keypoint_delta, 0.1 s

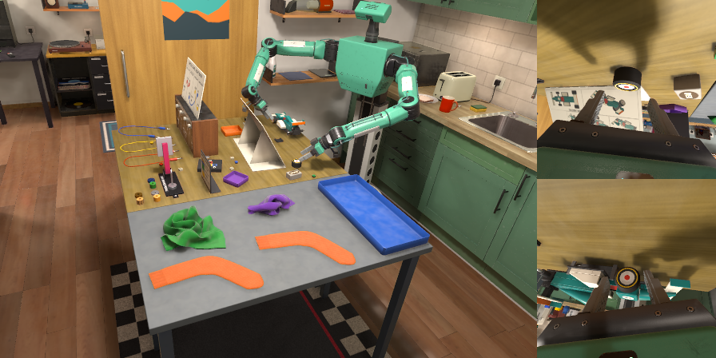R 59 893 2246, 64 77 2, -38 29 88, 56. L 227 890 1737, -75 65 13, -19 -2 -98, 71. Base. Camera 954, 3 51 86, 100 -6 0

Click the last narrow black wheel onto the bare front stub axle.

R489493490505503517488502519 L500500500 B500500500
